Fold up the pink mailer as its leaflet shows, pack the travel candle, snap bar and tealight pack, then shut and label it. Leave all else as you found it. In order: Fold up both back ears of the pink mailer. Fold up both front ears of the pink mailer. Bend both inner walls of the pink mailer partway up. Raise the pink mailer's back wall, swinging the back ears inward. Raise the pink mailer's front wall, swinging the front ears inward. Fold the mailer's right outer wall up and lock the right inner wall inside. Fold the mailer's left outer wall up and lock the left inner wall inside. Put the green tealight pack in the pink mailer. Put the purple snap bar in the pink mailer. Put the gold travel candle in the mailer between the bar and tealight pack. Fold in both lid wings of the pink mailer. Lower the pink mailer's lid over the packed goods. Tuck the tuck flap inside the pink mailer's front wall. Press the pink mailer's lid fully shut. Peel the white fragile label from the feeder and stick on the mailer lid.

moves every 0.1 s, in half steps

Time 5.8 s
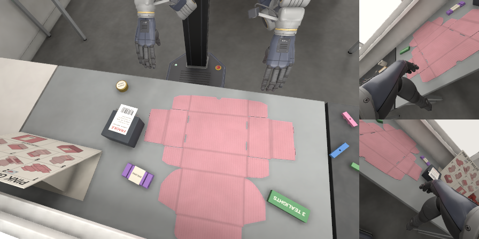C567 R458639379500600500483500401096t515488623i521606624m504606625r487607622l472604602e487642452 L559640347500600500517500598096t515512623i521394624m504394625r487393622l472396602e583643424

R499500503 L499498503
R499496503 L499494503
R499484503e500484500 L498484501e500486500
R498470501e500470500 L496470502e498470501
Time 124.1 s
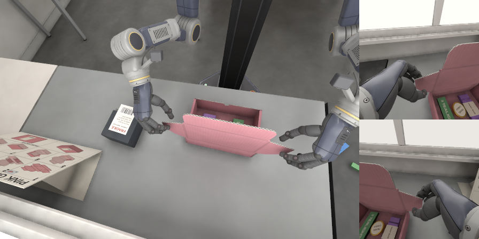C567 R475625298553582478461500408023t515525624i521560625m504566625r487566622l472590609e490624391 L556625276443582507512500599028t515479625i521438626m505433626r488434622l472442609e619621361

Rt500504500i500495500m500495500r500495500 Lt500493500i500506500m499505500r500505500l500505500
Rt500504500i500494500m500495500r500495500 Lt500493500i500506500m500506500r500505500
Rt500504500i500494500m500495500r500495500 Lt500493500i500506500m500506500r500505500l501502500
Rt500504500i500500499m500495500r500495500 Lt500493500i500506500m500506500r500505500
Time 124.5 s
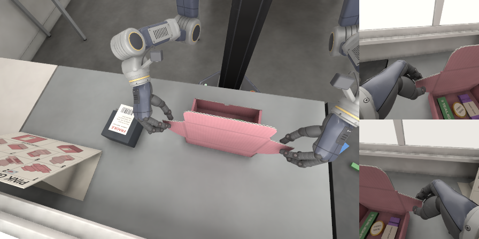C567 R475624298553582478461500408012t515530624i521554626m504560625r487560622l472590609e490624391 L556625276443582506512500599013t515470625i521445626m504440626r488440622l472446609e619621361

Rt500504500i500501499m500495500r500495500 Lt500493500i500505500m500506500r500505500
Rt500504500m500495500r500495500 Lt500493499m500506499r500505500
Rt500504500m500495500r500495500 Lt500493499m500506499r500505500
Rt500504500m500495500r500496500 Lt500497500i500503499m500502500r500505500l500501500
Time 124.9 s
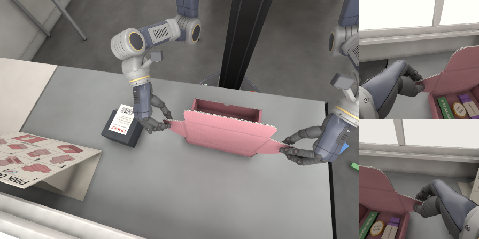C567 R475624298553582478461500408005t515535624i521555625m504554626r488554622l472590609e490624391 L556625276443582506512500599001t515463625i521448626m504446625r488447622l473447609e619621361

Rt500505500m500500499r500497500 Lt501487495i499510496m500503498r500507500l500504500
R502498504500504500500t500501499m500499499r500497500 L499500503500498500500t503474488i498516493m501506496
R506498508500516500500t501512496i499494498m500495498r500497500 L498500510500484500500t504466483i498520491m501509495l500503500
R510500513498530501500t502523490i499488495m500490496l501499500 L497498517500468500500i497519491m501508496r501506497
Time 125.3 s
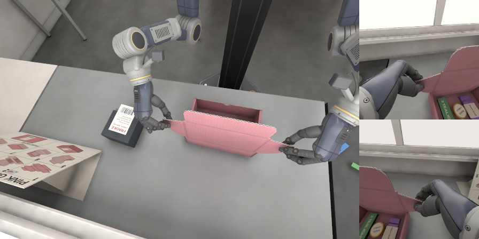C567 R475624298552582475456500410001t515538624i521553625m504554626r488550622l472590609e491624393 L556625276443582504507500600000t515461624i523450626m504447625r487451623l473451609e618622363

R515500517498538501500t504530485i499485493m501488494r501495497 L495498522500462500500t504468484r501508496
R517500517500538500500r501494497l500498501 L493498523500462500500
R517500517501536497500m501487494l500498501 L491500524500466500500
R517500517499532498500 L491500524503468501500
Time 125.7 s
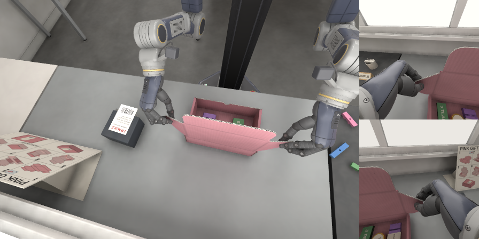C567 R477624301542582461433500426000t515540623i521552624m504553626r487549622l472589609e496627402 L556625280444582487479501598000t514461624i520450626m504447625r486451623l472451609e611625371

R519500518500530500500i499486493l501500500 L490502527503470501500
R519500518502528499500 L490502527500472500500
R521502517501520497500 L488502527500480500500
R525500515499512498500 L486502526501488502500
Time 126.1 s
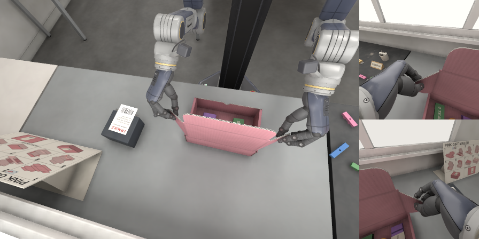C567 R479624305534582454419500441000t516539623i527551624m502551626r488545620l472588609e498628408 L555625284448582476460501591000t515461624i520449626m504448625r486452622l472451609e607627376

R529500515499508498500 L484502527501490502500i498522490
R531498514499506498500i492485492m502490494 L481500526501492502500
R533500509500504500500 L476500524
R537500505 L472500524m500504498r501500500
